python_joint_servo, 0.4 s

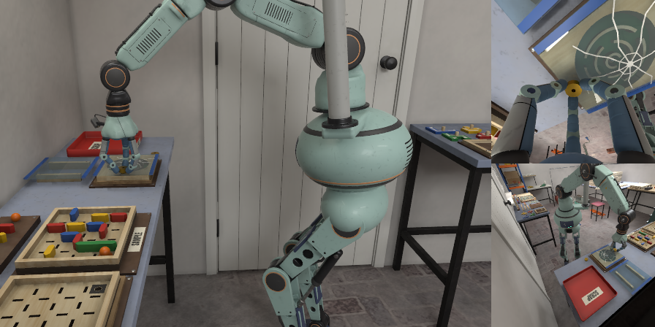R joints -40 54 74 -8 46 167, 443 397 49, 0 -1 -100, -53 -85 0, 23, tips 0 -19 147, 18 10 147, -16 9 146. Torso joints 268. Base. Camera -327 1221 457, 41 -85 -34, -90 -44 2
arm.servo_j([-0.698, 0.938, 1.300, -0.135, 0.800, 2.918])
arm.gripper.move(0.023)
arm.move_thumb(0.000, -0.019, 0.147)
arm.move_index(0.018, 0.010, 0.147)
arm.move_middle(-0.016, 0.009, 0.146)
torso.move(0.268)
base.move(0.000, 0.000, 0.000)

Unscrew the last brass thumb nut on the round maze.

arm.servo_j([-0.699, 0.941, 1.292, -0.138, 0.813, 2.487])
arm.gripper.move(0.006)
arm.move_thumb(0.000, -0.013, 0.144)
arm.move_index(0.008, 0.005, 0.143)
arm.move_middle(-0.009, 0.005, 0.143)
